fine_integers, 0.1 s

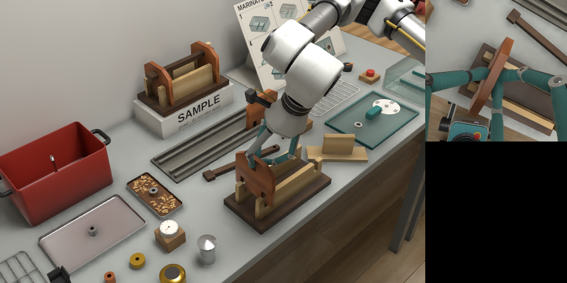R 453 3 162, 39 -4 -92, -26 -96 -7, 5, tips 0 -16 199, 6 3 198, -3 3 198. Base. Camera 64 688 865, 46 -62 -63, -82 -58 -3
45332,320,16227,-30369,4230,-6269,538,0,-1582,19897,621,343,19755,-272,340,19836,0,0,0

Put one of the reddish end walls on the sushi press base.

45357,249,15529,-30360,4233,-6275,494,0,151,19317,-390,-639,19256,923,-1435,19036,-1,15,1
